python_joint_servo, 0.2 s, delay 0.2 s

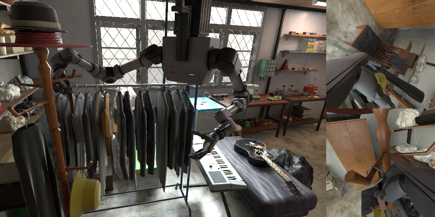R joints 29 57 92 99 -83 13, 526 -408 1454, -15 67 -73, 97 22 0, 3, tips 15 35 125, 21 53 126, 5 54 125, -11 40 66, -27 38 60. L joints -49 14 137 52 -29 100, 297 185 1243, 64 -76 15, -46 -21 86, 96, tips 15 12 123, 26 -105 124, 5 -106 125, -16 -106 122, -40 -102 103. Torso joints 805. Base. Camera 1069 479 1702, -81 -49 -33, -53 85 3
right.servo_j([0.512, 0.990, 1.613, 1.722, -1.442, 0.234])
right.gripper.move(0.003)
right.move_thumb(0.015, 0.035, 0.125)
right.move_index(0.021, 0.053, 0.126)
right.move_middle(0.005, 0.054, 0.125)
right.move_ring(-0.011, 0.040, 0.066)
right.move_little(-0.027, 0.038, 0.060)
left.servo_j([-0.858, 0.236, 2.392, 0.908, -0.510, 1.749])
left.gripper.move(0.096)
left.move_thumb(0.015, 0.012, 0.123)
left.move_index(0.026, -0.105, 0.124)
left.move_middle(0.005, -0.106, 0.125)
left.move_ring(-0.016, -0.106, 0.122)
left.move_little(-0.040, -0.102, 0.103)
torso.move(0.805)
base.move(0.000, 0.000, 0.000)

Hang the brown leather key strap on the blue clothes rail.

right.servo_j([0.527, 0.994, 1.612, 1.724, -1.454, 0.243])
right.gripper.move(0.000)
right.move_thumb(0.021, 0.078, 0.101)
right.move_index(0.019, 0.029, 0.114)
right.move_middle(0.005, 0.036, 0.114)
right.move_ring(-0.011, 0.040, 0.062)
right.move_little(-0.027, 0.038, 0.055)
left.servo_j([-0.858, 0.235, 2.392, 0.908, -0.511, 1.748])
